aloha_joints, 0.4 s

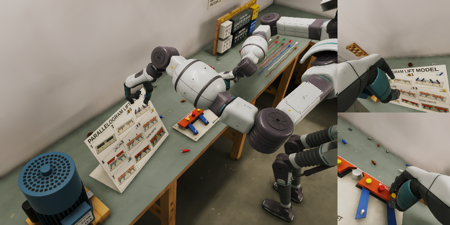R joints 106 18 -102 119 -147 93 -73, 583 129 64, 4 1 -100, 100 -3 4, 17, tips 21 38 154, 33 75 154, 9 76 155. L joints 90 88 -48 94 64 -77 45, 662 738 344, 0 0 -100, -78 -63 0, 22, tips 21 -29 153, 22 -87 155, 9 -54 93. Torso joints 422. Base. Camera -5 1363 1085, 47 -58 -67, -78 -63 0
[1.568, 1.531, -0.835, 1.638, 1.118, -1.336, 0.781, 0.18, 0.021, -0.029, 0.153, 0.022, -0.087, 0.155, 0.009, -0.054, 0.093, 1.841, 0.306, -1.782, 2.073, -2.560, 1.631, -1.271, 0.15, 0.021, 0.038, 0.154, 0.033, 0.075, 0.154, 0.009, 0.076, 0.155, 0.422, 0.000, 0.000, 0.000]

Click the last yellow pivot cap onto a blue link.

[1.568, 1.532, -0.835, 1.638, 1.118, -1.336, 0.781, 0.19, 0.021, -0.028, 0.153, 0.022, -0.087, 0.155, 0.009, -0.054, 0.093, 1.849, 0.309, -1.768, 2.077, -2.536, 1.631, -1.279, 0.14, 0.022, 0.038, 0.154, 0.033, 0.075, 0.155, 0.009, 0.074, 0.155, 0.422, 0.000, 0.000, 0.000]
